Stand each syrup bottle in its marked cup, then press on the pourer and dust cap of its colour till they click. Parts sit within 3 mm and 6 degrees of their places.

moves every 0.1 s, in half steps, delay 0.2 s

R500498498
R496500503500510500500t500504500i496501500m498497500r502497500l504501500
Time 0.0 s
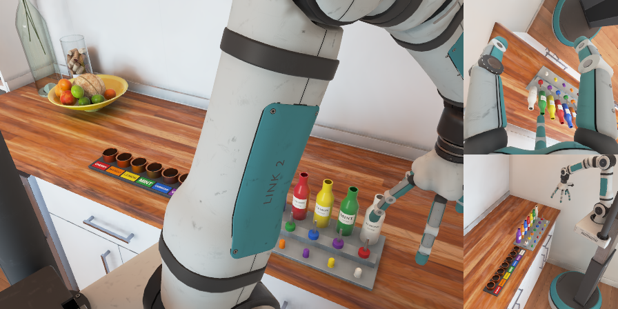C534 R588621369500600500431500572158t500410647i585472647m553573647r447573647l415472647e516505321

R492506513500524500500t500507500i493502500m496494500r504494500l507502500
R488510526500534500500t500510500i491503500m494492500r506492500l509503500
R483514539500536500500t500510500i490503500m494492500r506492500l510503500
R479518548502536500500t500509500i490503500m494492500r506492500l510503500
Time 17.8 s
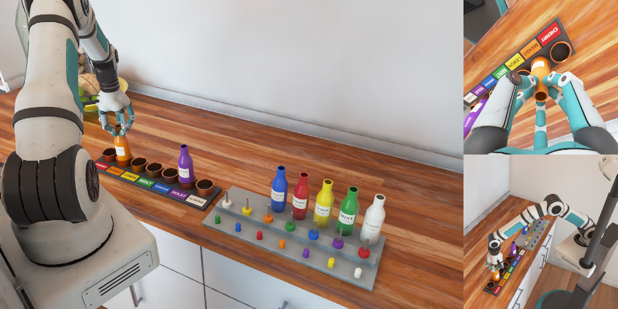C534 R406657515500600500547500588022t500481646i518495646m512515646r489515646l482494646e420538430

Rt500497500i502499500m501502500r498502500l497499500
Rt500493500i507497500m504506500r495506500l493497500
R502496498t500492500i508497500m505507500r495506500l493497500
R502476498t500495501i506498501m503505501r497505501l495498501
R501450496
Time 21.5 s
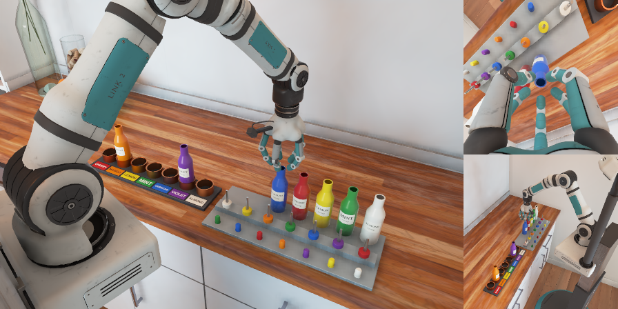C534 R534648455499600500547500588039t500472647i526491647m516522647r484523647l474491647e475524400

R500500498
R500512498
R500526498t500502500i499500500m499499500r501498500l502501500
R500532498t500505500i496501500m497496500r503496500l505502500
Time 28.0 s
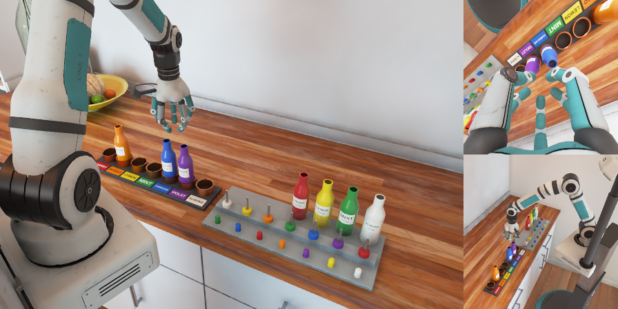C534 R460636487500600500547500588038t500473647i526491646m516521646r484522646l474492647e442515405

R598508453
R598508453
R599508455
R599506455
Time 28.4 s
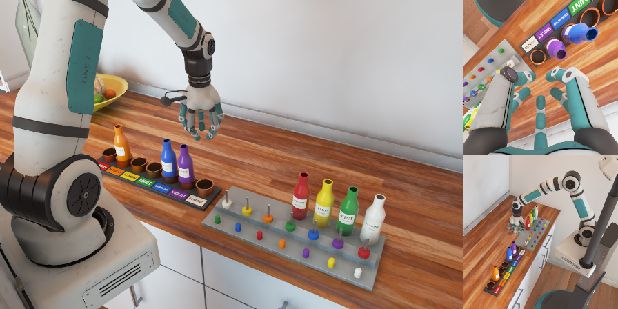C534 R482638477499600500547500588038t500473647i526491646m516521646r484522646l474492647e450515402

R599506455
R599508455
R599508455
R598508453
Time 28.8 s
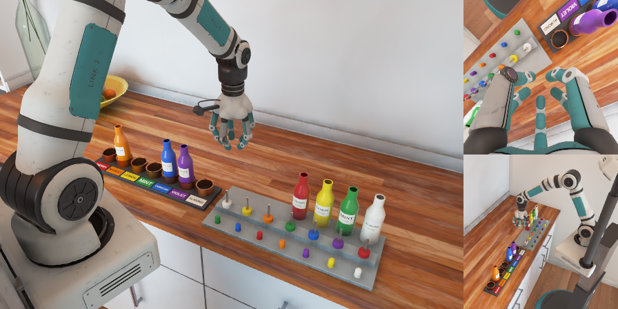C534 R503640468499600500547500588038t500473647i526491646m516521646r484522646l474492647e458516400

R596508454
R597506456
R597510456
R593514458
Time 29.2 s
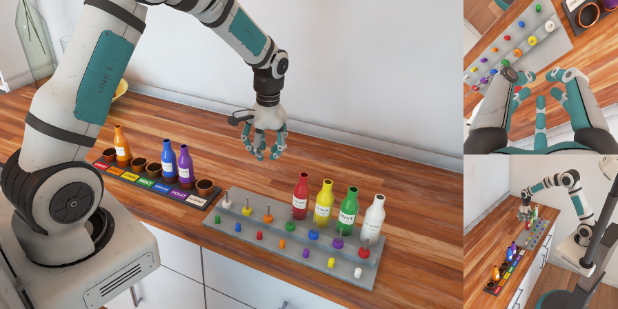C534 R525642458499600500547500588038t500473647i526491646m516521646r484522646l474492647e468520398

R576520465
R555524474
R530518484
hold
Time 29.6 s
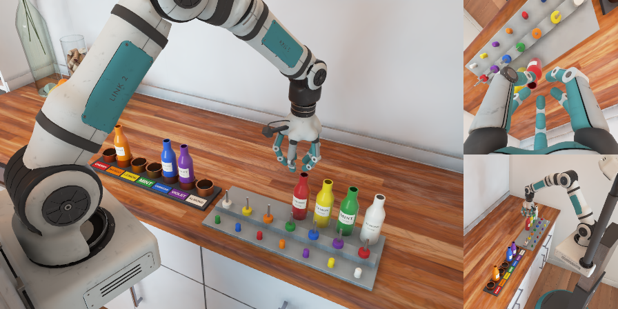C534 R545646450499600500547500588038t500473647i526491646m516522646r484522646l474492647e479526397

hold
hold
R500498498
hold
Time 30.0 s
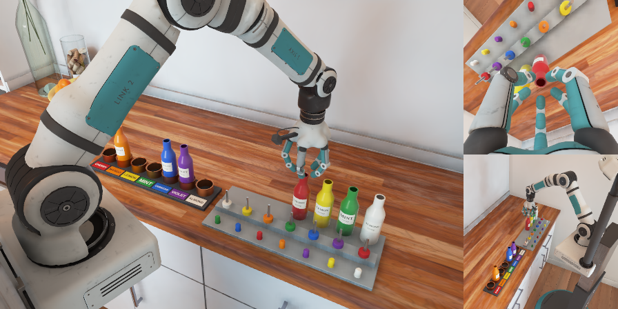C534 R549648448500600500547500588038t500473647i526491646m516522646r484522646l474492647e482528397

R500504498
R500518498
R500528498t500503500i498501500m499499500r501498500l503501500
R500532498t500506500i495502500m497496500r503495500l506502500
R500530498t500509500i491503500m495493500r505493500l509503500
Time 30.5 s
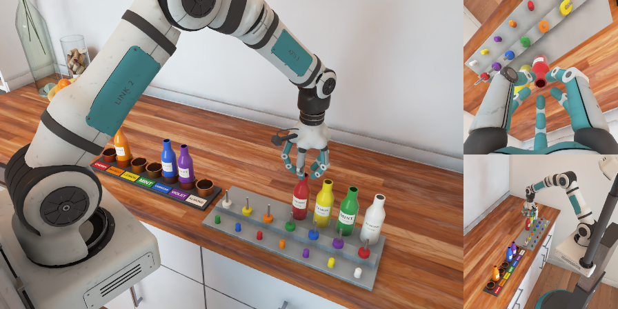C534 R549650448500600500547500588038t500473647i526491646m516522646r484522646l474492647e482529398

R498524498t500505500i496502500m498497500r503496500l505502500
R500514498t500505500i495502500m497496500r503496500l505502500
Rt500501499i498501499m499499499r501499499l502501499
R499500496t500507497i490503496m494492496r506492496l510503495
